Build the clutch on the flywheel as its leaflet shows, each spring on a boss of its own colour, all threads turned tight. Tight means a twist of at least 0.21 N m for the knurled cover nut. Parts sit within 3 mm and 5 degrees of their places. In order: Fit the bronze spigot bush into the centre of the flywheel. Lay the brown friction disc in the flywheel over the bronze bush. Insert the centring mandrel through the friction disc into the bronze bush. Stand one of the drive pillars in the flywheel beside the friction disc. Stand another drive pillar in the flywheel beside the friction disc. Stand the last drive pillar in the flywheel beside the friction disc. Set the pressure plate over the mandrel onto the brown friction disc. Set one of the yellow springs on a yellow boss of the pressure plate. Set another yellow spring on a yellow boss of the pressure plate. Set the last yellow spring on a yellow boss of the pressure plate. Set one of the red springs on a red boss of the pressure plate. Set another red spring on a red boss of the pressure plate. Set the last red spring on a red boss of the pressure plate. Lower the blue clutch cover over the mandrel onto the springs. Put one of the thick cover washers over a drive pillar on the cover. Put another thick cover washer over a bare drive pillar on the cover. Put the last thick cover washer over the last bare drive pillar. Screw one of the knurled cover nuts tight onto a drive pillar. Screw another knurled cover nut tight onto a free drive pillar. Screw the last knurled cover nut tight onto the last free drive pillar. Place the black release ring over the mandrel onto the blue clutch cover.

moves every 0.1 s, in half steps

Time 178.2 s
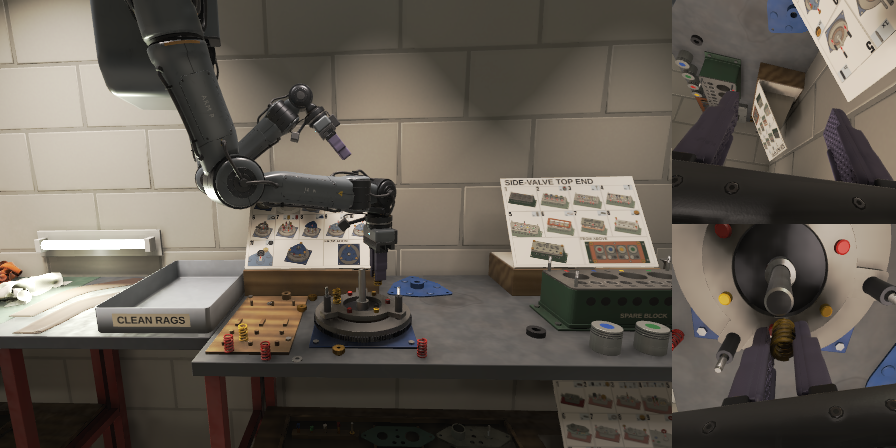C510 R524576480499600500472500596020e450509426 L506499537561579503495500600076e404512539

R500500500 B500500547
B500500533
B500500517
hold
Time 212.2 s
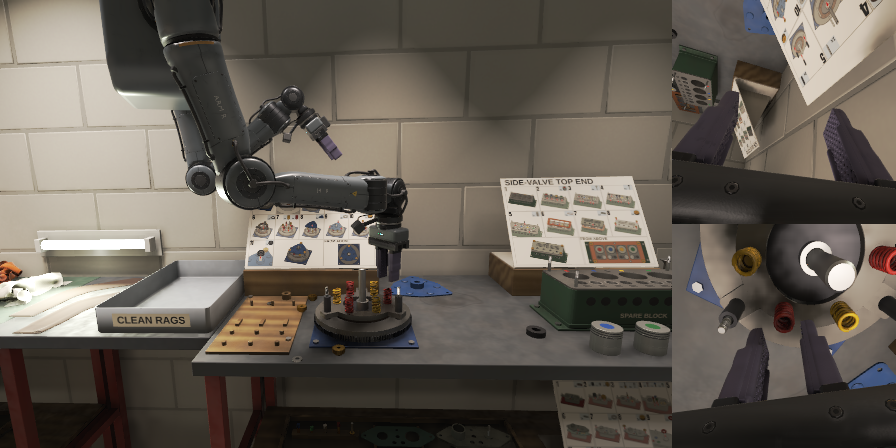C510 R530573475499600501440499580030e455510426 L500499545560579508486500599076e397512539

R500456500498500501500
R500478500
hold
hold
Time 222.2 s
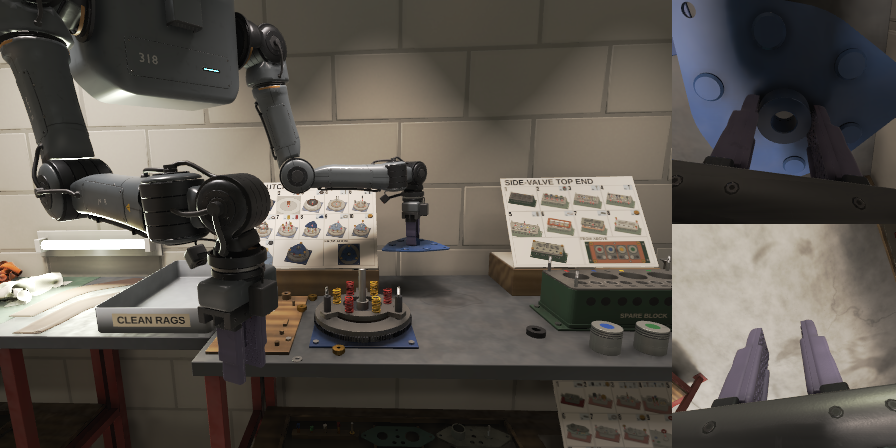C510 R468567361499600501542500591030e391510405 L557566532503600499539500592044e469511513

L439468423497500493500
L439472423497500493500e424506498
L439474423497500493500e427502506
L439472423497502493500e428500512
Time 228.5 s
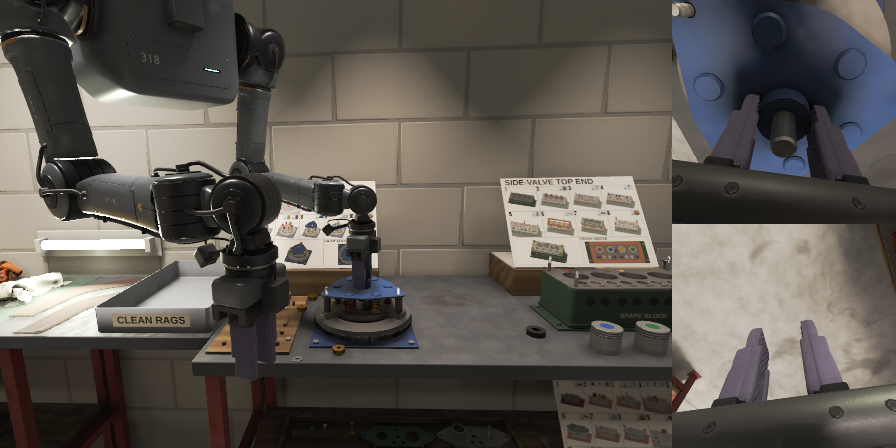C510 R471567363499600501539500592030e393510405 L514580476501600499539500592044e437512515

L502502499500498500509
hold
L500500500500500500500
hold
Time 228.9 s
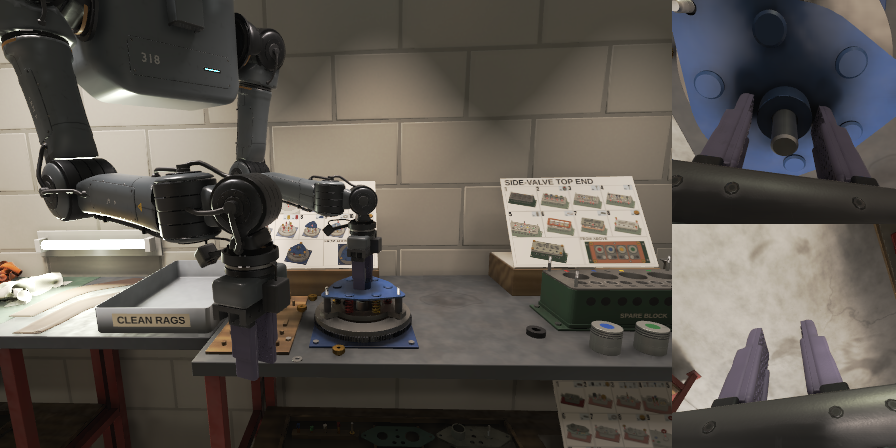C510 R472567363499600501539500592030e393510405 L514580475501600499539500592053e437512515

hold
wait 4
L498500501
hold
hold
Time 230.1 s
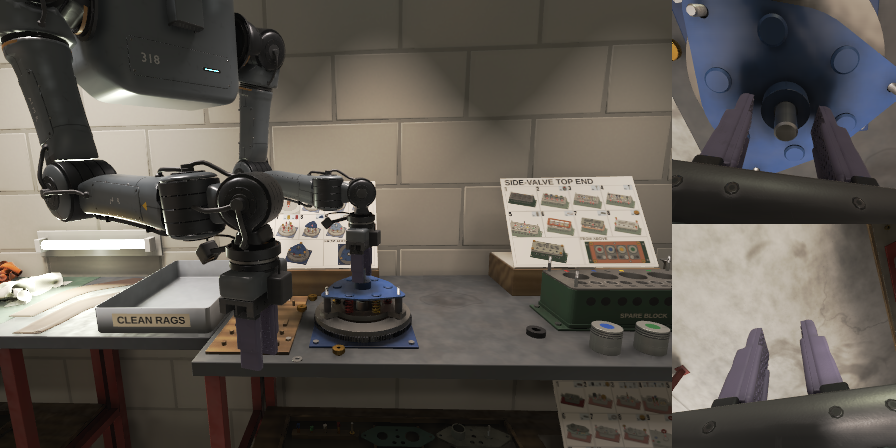C510 R472567370499600501529500596037e392510407 L514573475501600499539500592053e438512519

R502500590500464500500 L496424482496510495500
R500498599500460500500 L489422463491518491500
R501498601500458500500 L483426446487526486500
R501498601502456499500 L483432435485530483500
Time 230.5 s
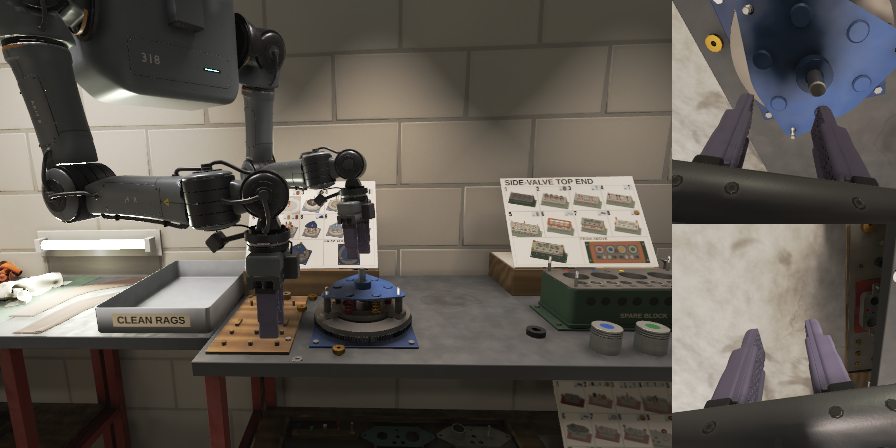C510 R472567392499600500498500600037e387512414 L511556466509599491553503584053e441511528

R502498598502458499500 L483438431484532481500
R503498596500460500500 L483442435486530480500
R502498588500464500500 L483448441489526481500
R502500565500474500500 L490462456491520486500
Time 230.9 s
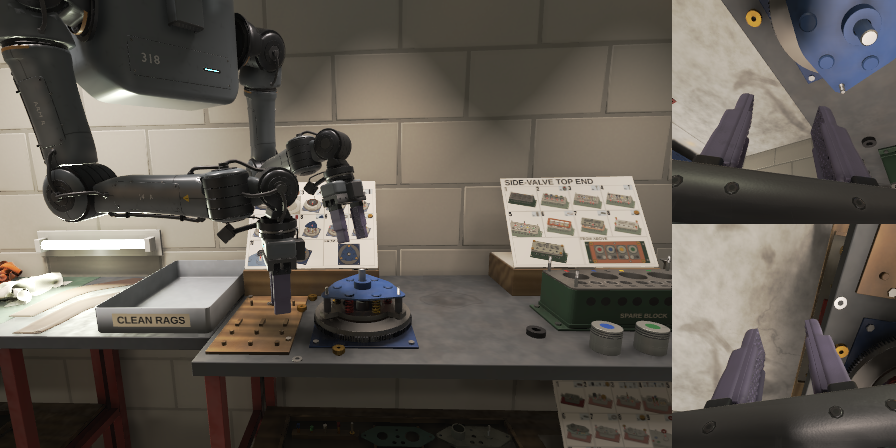C510 R472566412500600500469500595037e385512418 L508544452520596479571501571053e444510532

R502500541500484500500 L493478470494514492500
R500500518502492499500 L495492485496506495500e508500503
L498498496e506500504
L500500500
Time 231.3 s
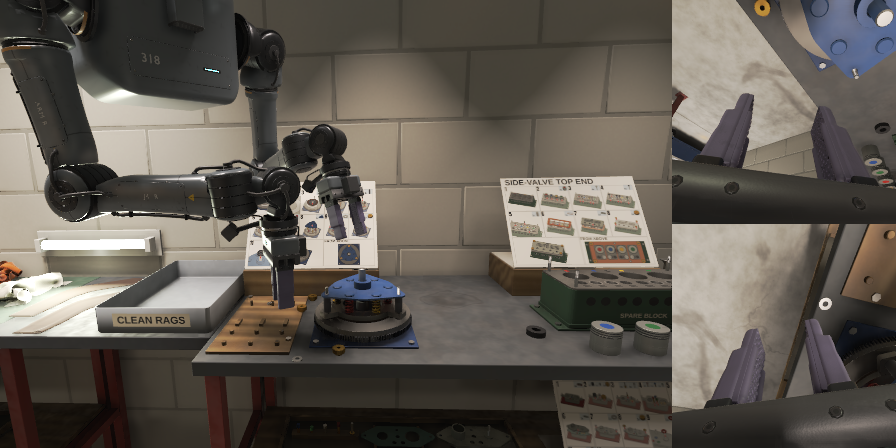C510 R473566416500600500464500593037e385512419 L507542450522595476573500568053e446510533

hold
hold
hold
B500499502
B500499506
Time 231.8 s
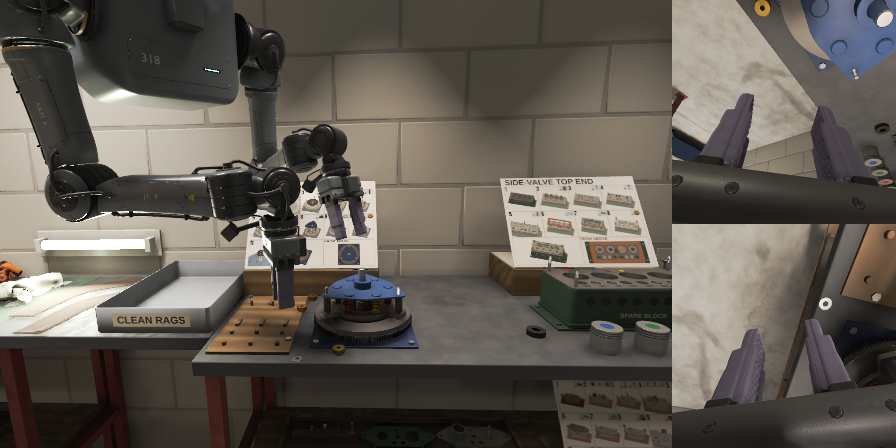C510 R473566416500600500464500593037e385512419 L507542450522595476573500568053e445510533

B500498512
B499497519
B499496525
B499495532
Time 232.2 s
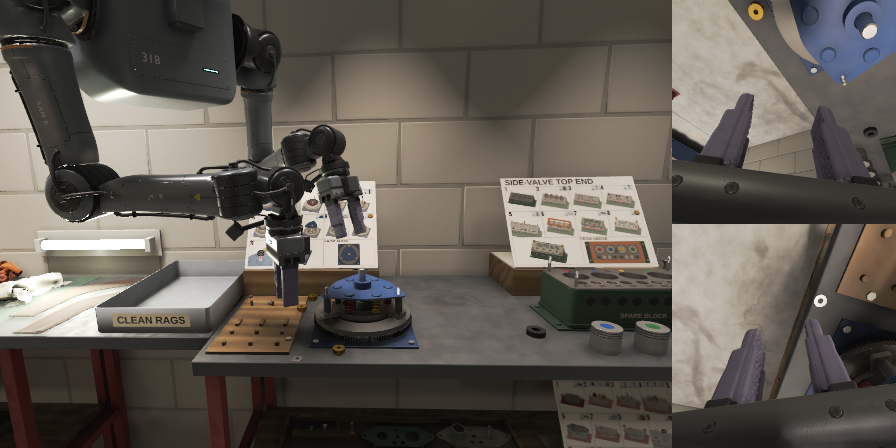C510 R474566419500600500459500591037e386512417 L507542455523595477569500572053e441510534

R500500500 B499494538
B499492543
B499491548
B499491554
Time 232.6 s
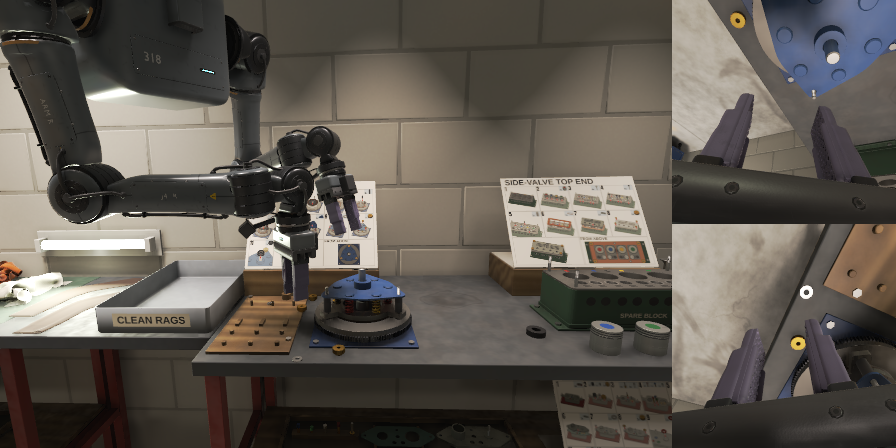C510 R478566426500600500447500585037e391512413 L505542466526595480559500580053e429510536

B498491559
B498490563
B498489567
B499488570
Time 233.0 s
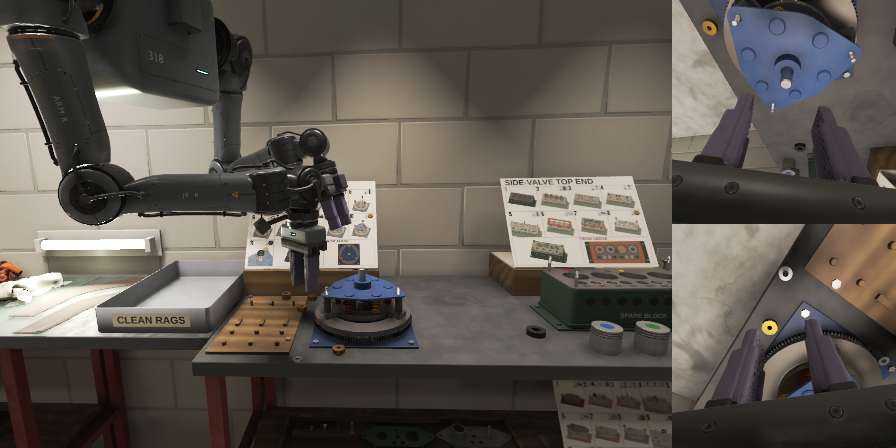C510 R481566438500600500432500573037e399512408 L501542482529595486543501590053e413510536

B499487574
B498487576
B498487579
B498487580
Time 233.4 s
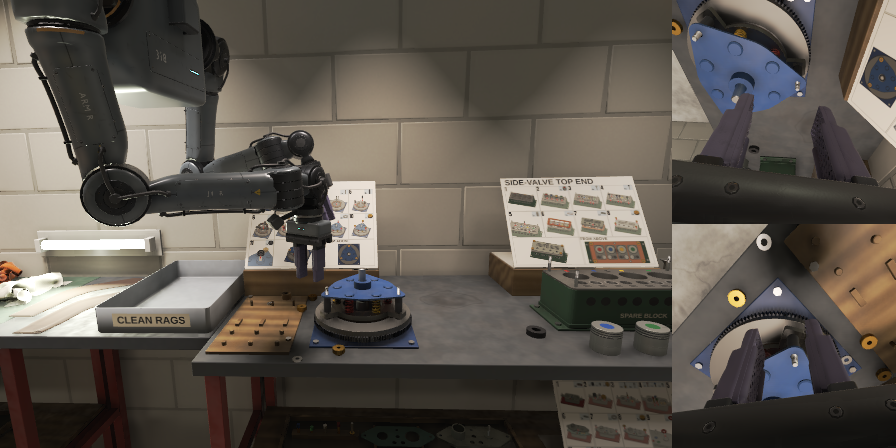C510 R483566453500600500417500555037e410512404 L491542501532595493520501598053e393510532

B498486582
B498486582
B499486583
B499486583
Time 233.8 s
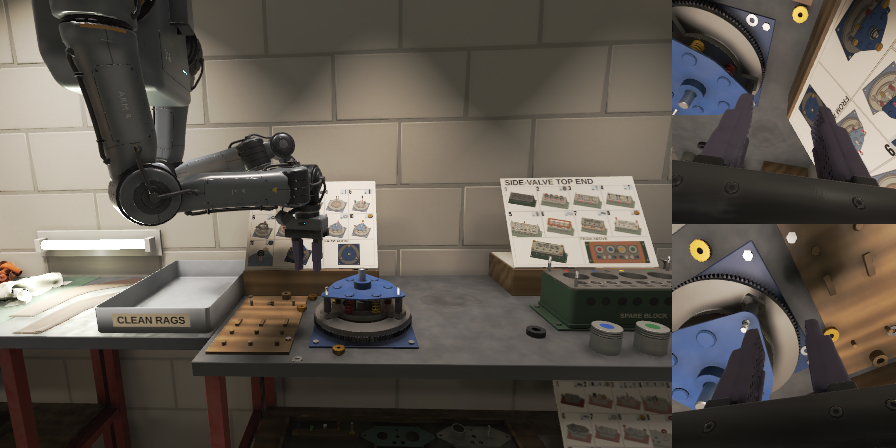C510 R480566469500600500405500532037e422512404 L476542517532595501495501600053e373510523

B498486582
B498487580
B498487578
B498487576
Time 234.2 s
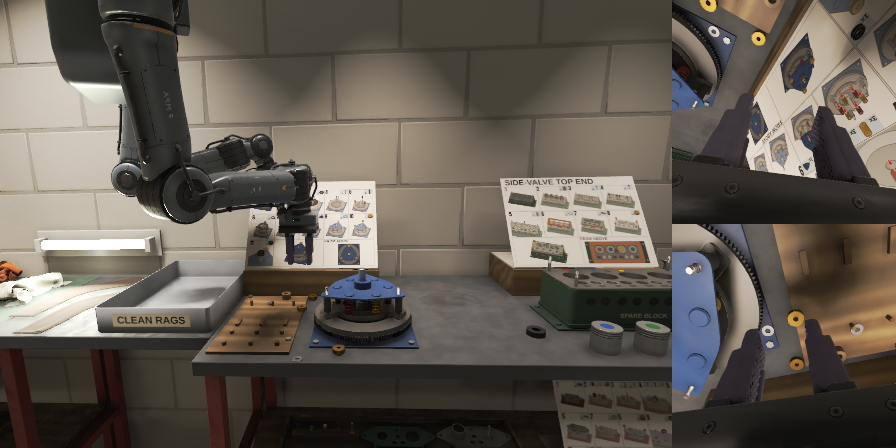C510 R473566484500600500400500508037e433512406 L457542529531595509470501595053e356510509

B498488573
B499488570
B499489566
B499490562
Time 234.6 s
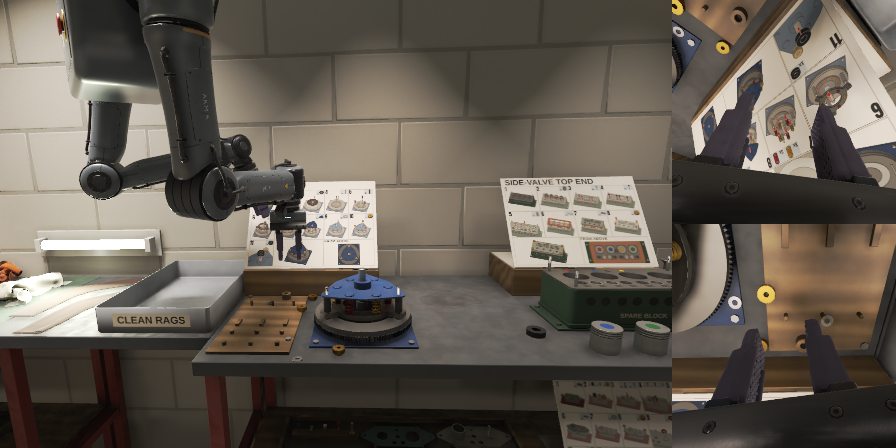C510 R465566495500600500401500486037e443512410 L440542536528595516450501587053e345510494

B498490558
B498491553
B499492548
B499493542
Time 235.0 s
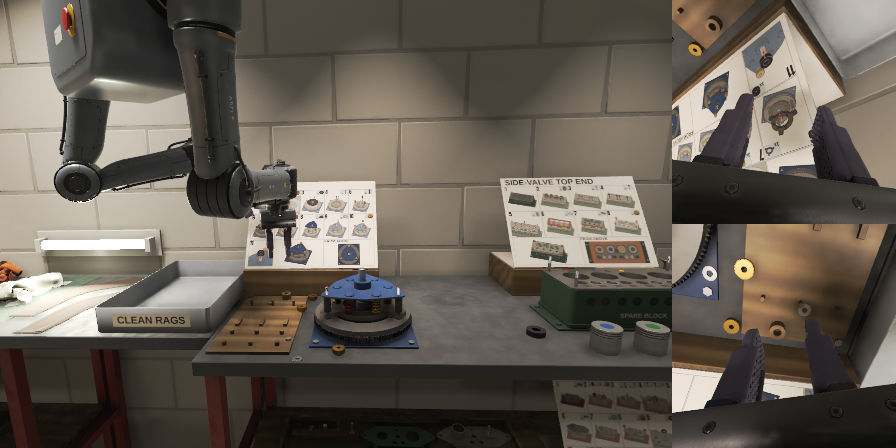C510 R457566502500600500405500469037e449512414 L425542538525595520436501577053e339510481

B499494537
B499495530
B499496524
B500497518
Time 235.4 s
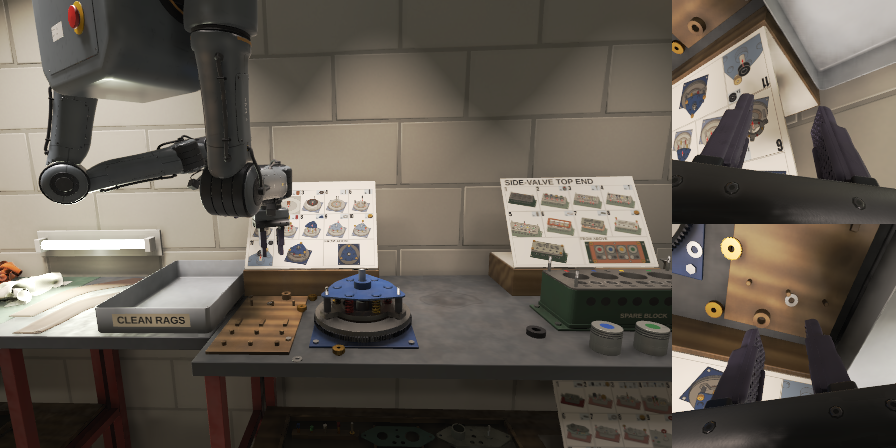C510 R452566505500600500408500460037e453512417 L416542538523595523429500570053e336510473

B500498512
hold
hold
hold
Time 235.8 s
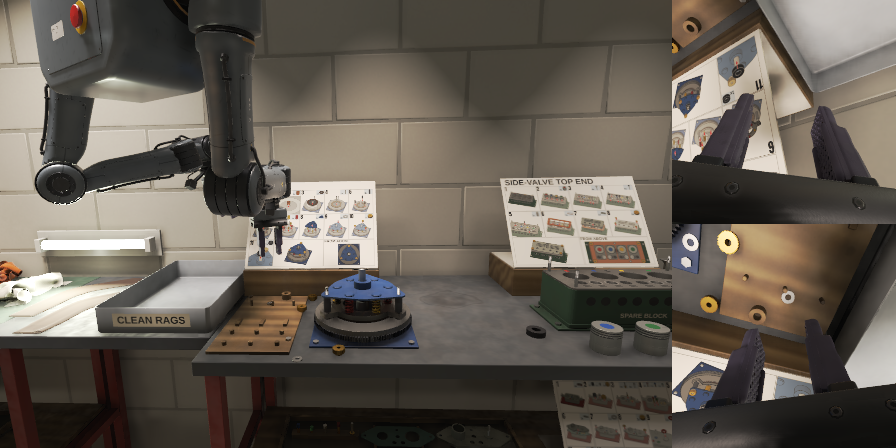C510 R450566506500600500409500458037e453512418 L415542538523595523427500569053e336510471

hold
R498518501
R496540502500498500500
R495560504
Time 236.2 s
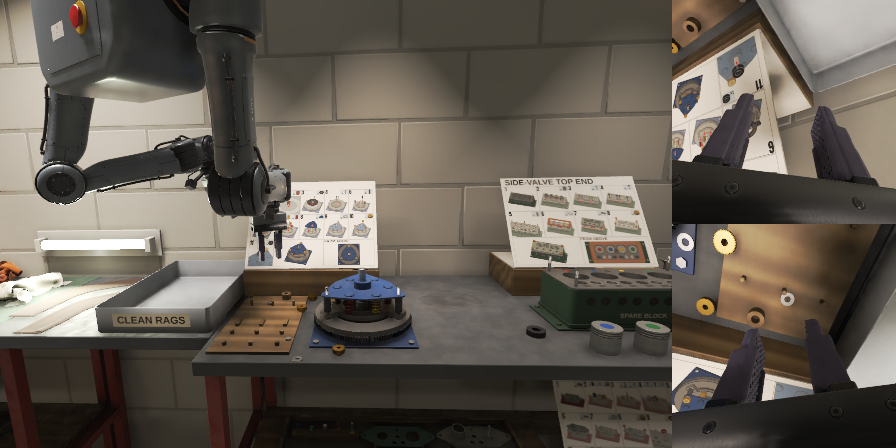C510 R450571506500600500409500458037e456512418 L415542538523595523427500569053e336510471

R494576507500496500500
R494586505
R494586505500496500500
R495578504
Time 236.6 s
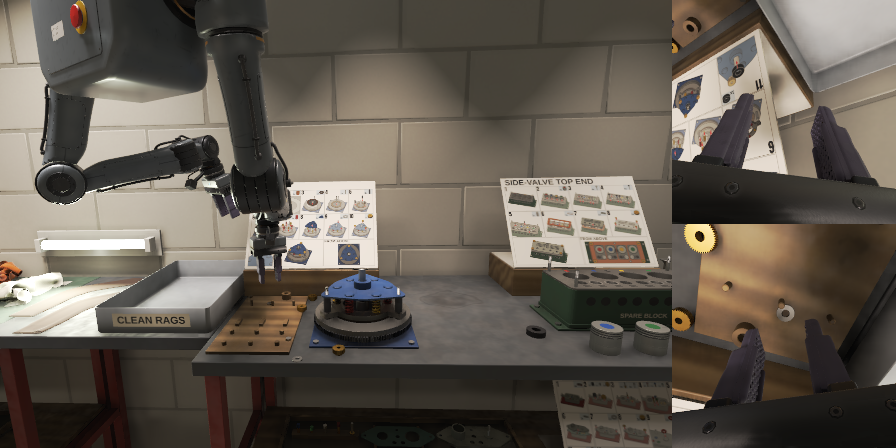C510 R449589507500600499411500455037e464511423 L415542538523595523427500569053e336510471

R495568504
R496550502
R498532501502498499500
R498516501
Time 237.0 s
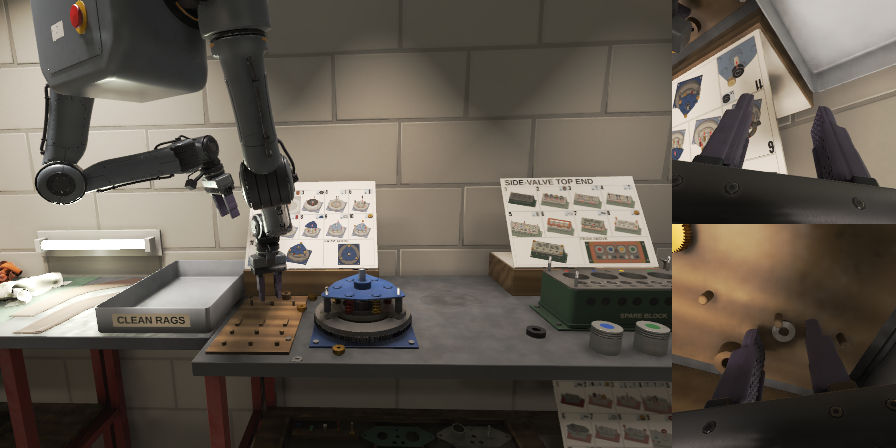C510 R448601508500600500411500454037e466510428 L415542538523595523427500569053e336510471

hold
hold
hold
R500512500499500503500
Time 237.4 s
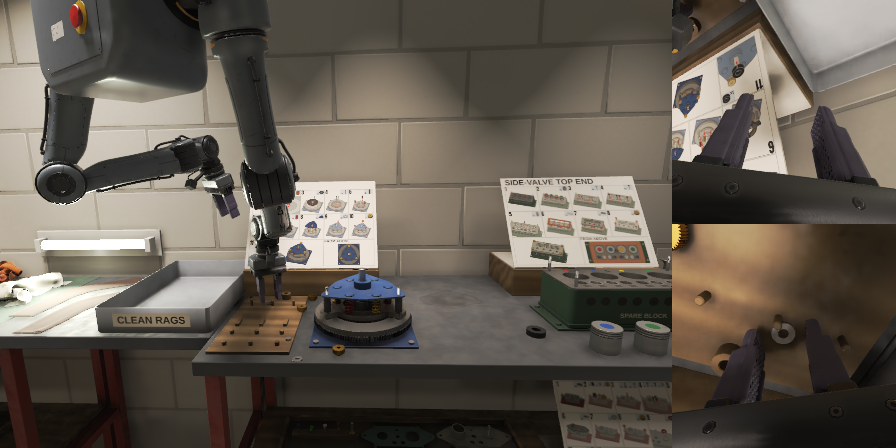C510 R448602508500600500411500454037e466510429 L415542538523595523427500569053e336510471

R499520503499500503462
R499514503
R500506500
hold
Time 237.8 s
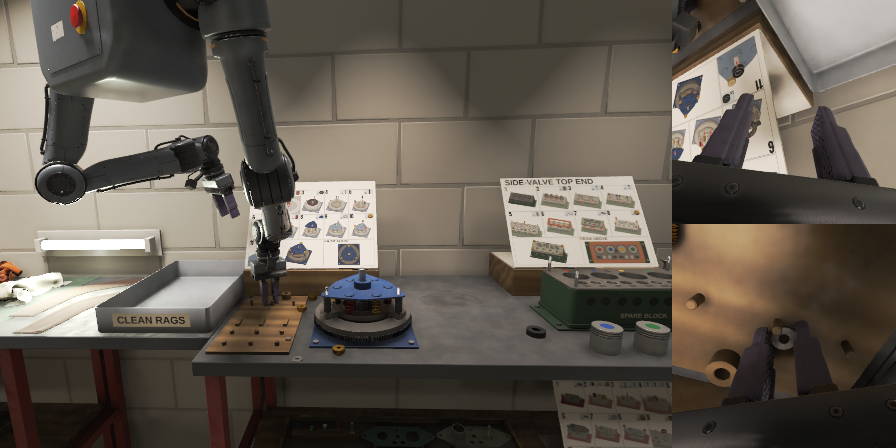C510 R448604508499600500411499454021e466509431 L415542538523595523427500569053e336510471

hold
hold
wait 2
R500486500
R499470498
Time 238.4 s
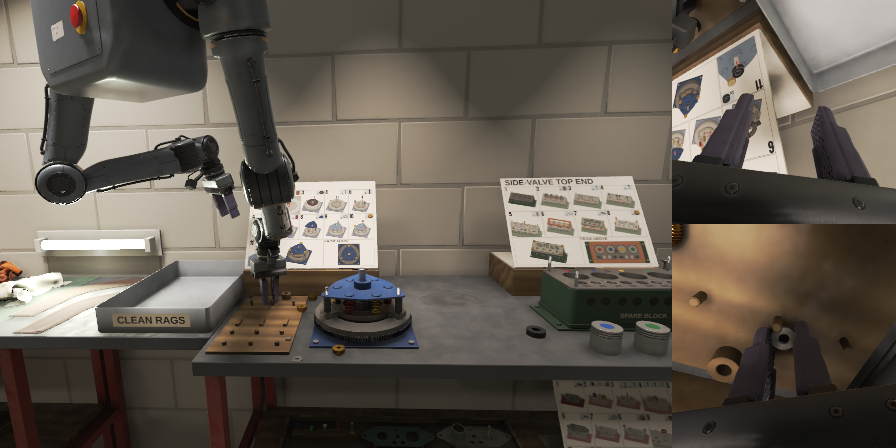C510 R448602508499600500411499454020e466509430 L415542538523595523427500569053e336510471

R499456498
R500452500
R501460502
R503474501
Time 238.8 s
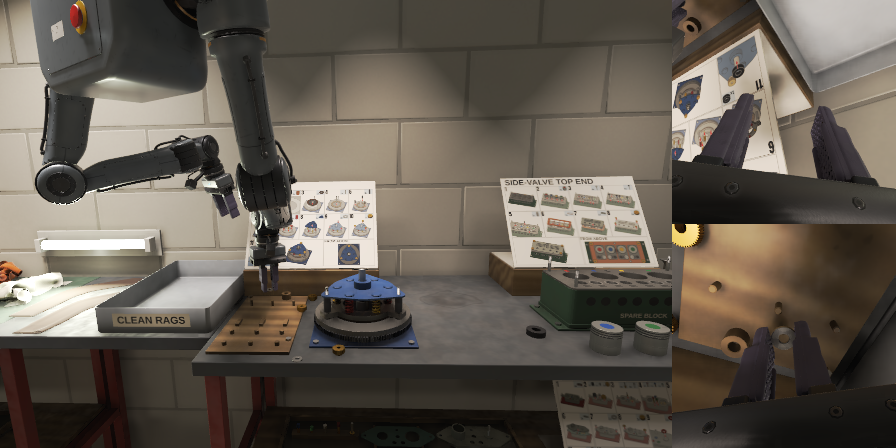C510 R448593508499600500411499454020e465510426 L415542538523595523427500569053e336510471

R500486500
hold
hold
hold
B500500501
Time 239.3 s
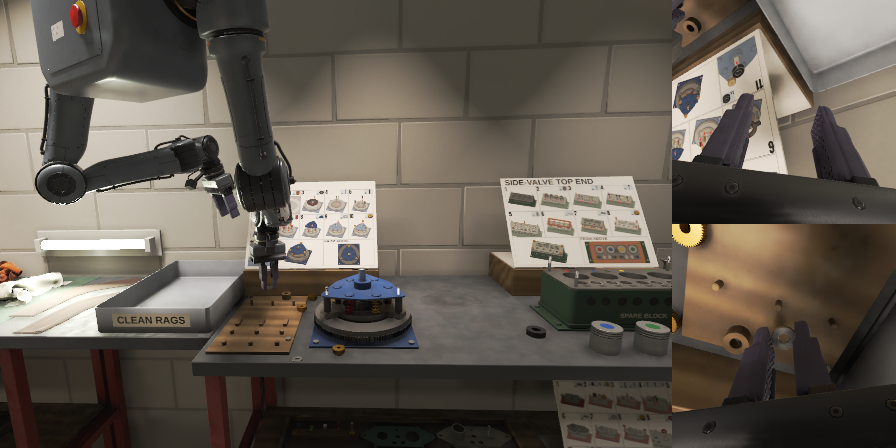C510 R448592508499600500411499454020e464511425 L415542538523595523427500569053e336510471

B500500508
B500500516
B500500517
hold
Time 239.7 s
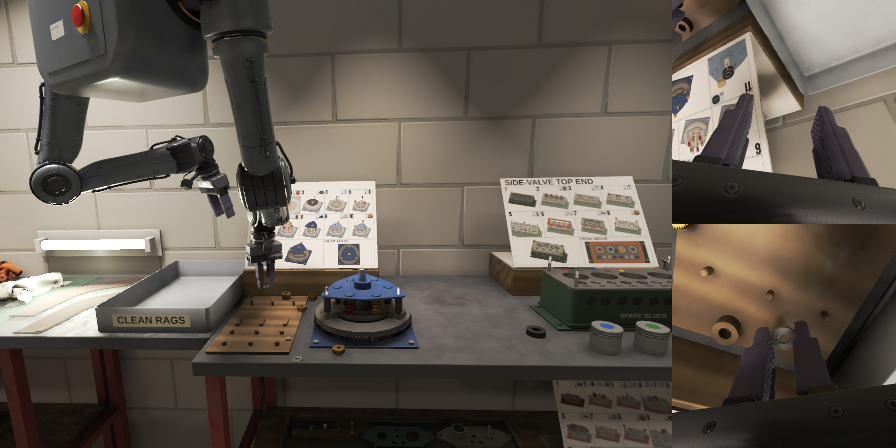C510 R445592510499600500413499451020e465511427 L410542538522595524425500566053e334510469

hold
hold
hold
hold
R516492483500508500500
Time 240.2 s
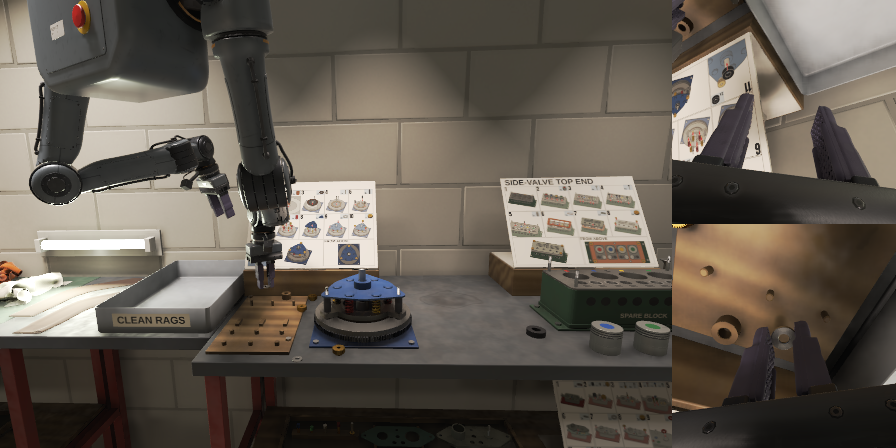C510 R445592510499600500413499451020e465511428 L411542538522595524425500566053e334510469

R537484465500518500500
R554478446500526500500
R565470436500530500500
R570468429500534500500
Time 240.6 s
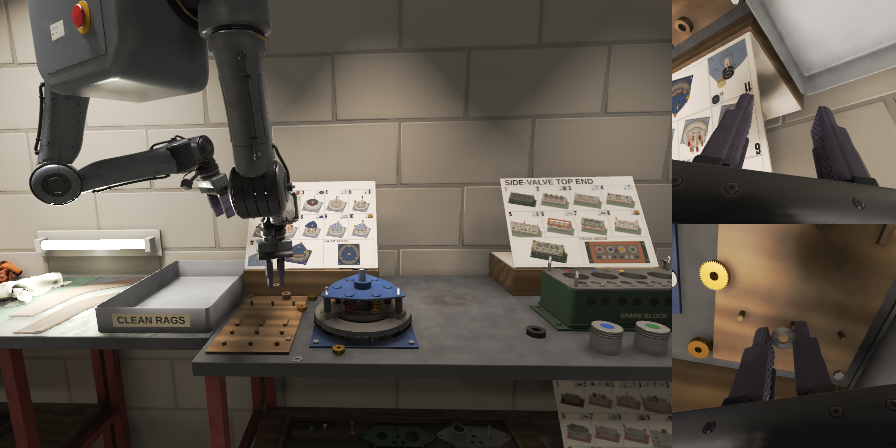C510 R456587499499600500405499467020e464513413 L411542538522595524425500566053e335510469

R572468428499536498500
R574468427499536498500
R573466430500536500500
R572466428500536500500
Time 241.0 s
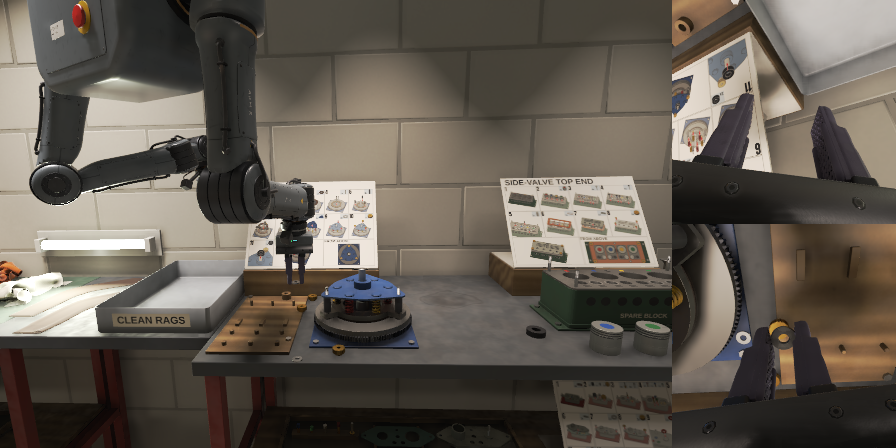C510 R472579483499600501400499495020e457512397 L411542538522595524425500566053e335510469

R572468428497534499500
R570472432497532499500
R562476440500532500500
R547490454500524500500
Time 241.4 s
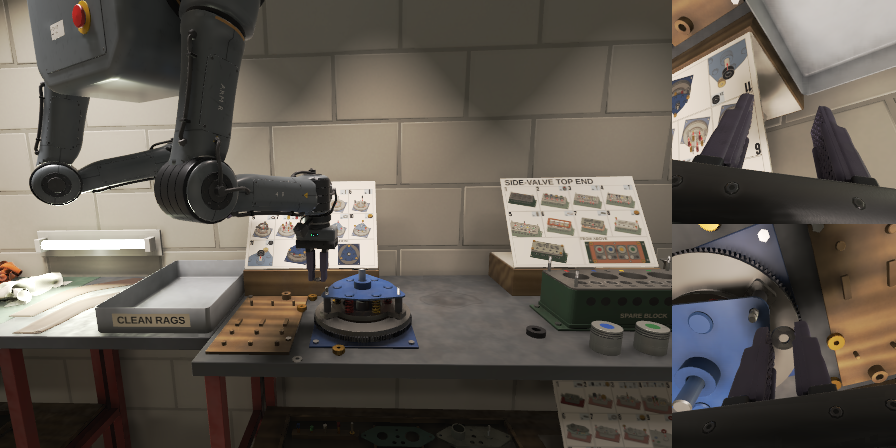C510 R487573468499600500402499520020e444510391 L411542538522595524425500566053e335510469

R529506473499514498500
R515508489499506498500
hold
hold
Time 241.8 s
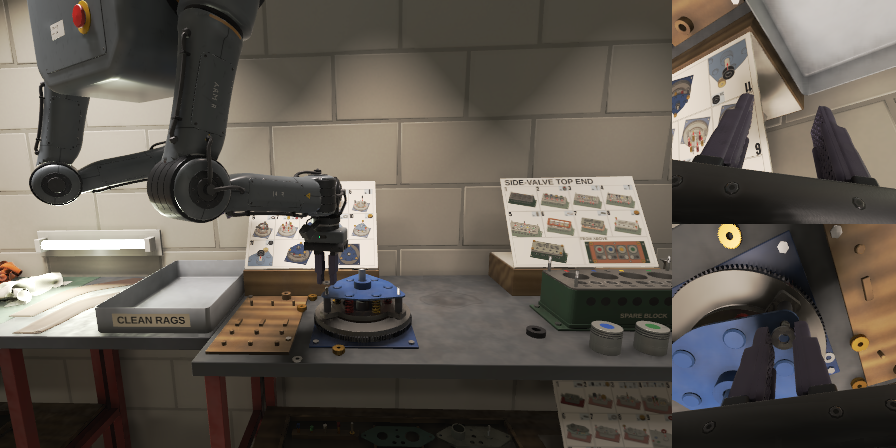C510 R492574464499600500404500527020e444510390 L411542538522595524425500566053e334510469

hold
R499510503501500502500
R500520504503500501500
R500520504
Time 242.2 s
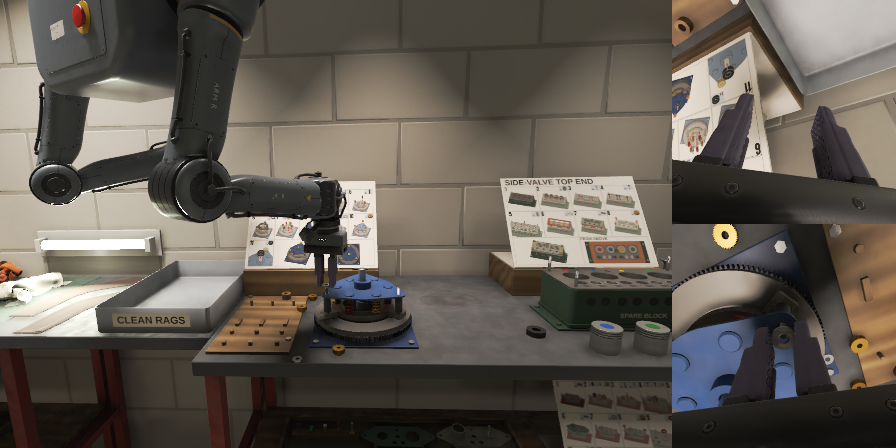C510 R491576465499600501404499527020e445510390 L411542538522595524425500566053e334510469

R500520500
R500520500
R500518500
R501510502
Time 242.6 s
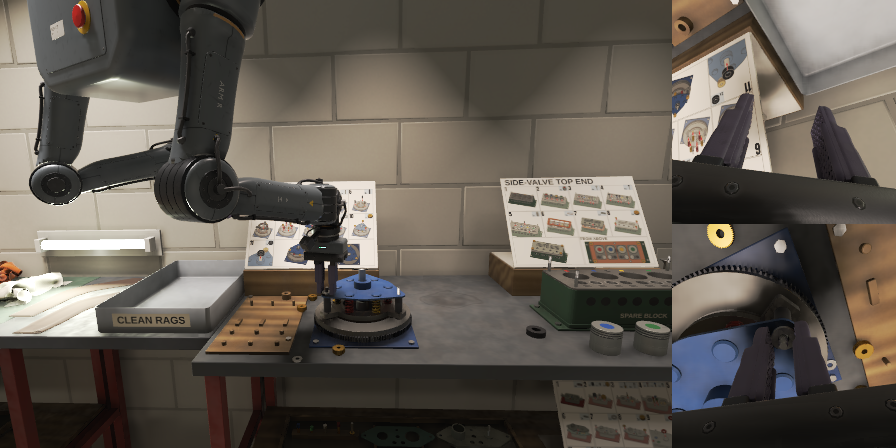C510 R491580464499600501404499527020e448510389 L411542538522595524425500566053e334510469

hold
R500500500
hold
R500500500500500500510
hold
R500502500
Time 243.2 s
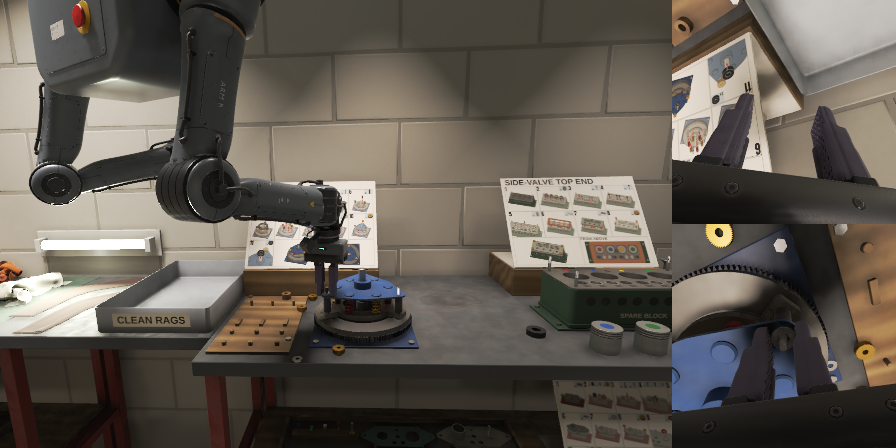C510 R491581465499600501404499527028e448510389 L411542538522595524425500566053e334510469

hold
hold
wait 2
R500478500
R498456496501498502507
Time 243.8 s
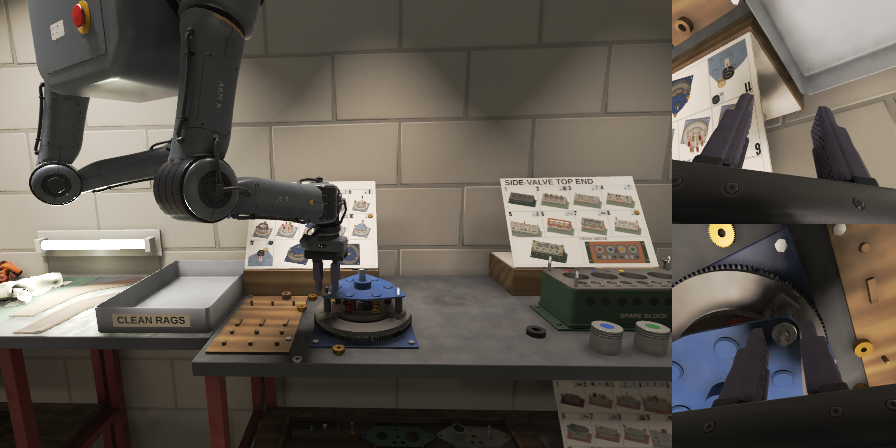C510 R492577464499600501404499526030e447510389 L411542538522595524425500566053e334510469

R488452479500492500500
R475464456499484498500
R469504439500478500500
R467546434500476500500
